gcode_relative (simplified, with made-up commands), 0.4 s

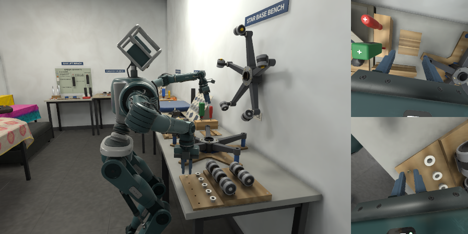R 254 -337 35, 1 0 -100, 95 -32 1, 20. L 569 320 250, 27 -1 -96, -5 -100 0, 66. Base. Camera 53 -1190 500, 17 96 -23, 99 -17 0

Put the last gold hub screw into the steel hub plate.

T1 G91 G1 X-1.0 Y0.0 Z-14.6 A0.0 B0.3 C-0.3 S0.4
